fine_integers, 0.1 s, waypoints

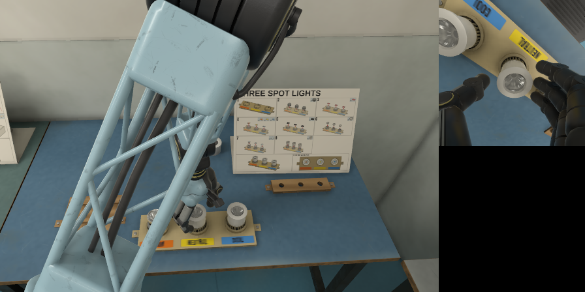R 474 -186 88, -2 0 -100, -57 82 1, 73, tips 0 -49 176, 30 47 178, 0 48 178, -30 47 178. Base. Camera -16 -194 873, 69 -7 -72, -8 -100 2
47362,-18563,8849,9331,-29817,-36,7343,0,-4920,17612,3034,4681,17796,0,4752,17825,-3034,4665,17817,0,0,0

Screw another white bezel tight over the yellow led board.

47312,-18385,8893,17152,-26098,-28,7472,0,-4958,17614,3034,4608,17862,0,4795,17822,-3034,4638,17830,27,-4,-5
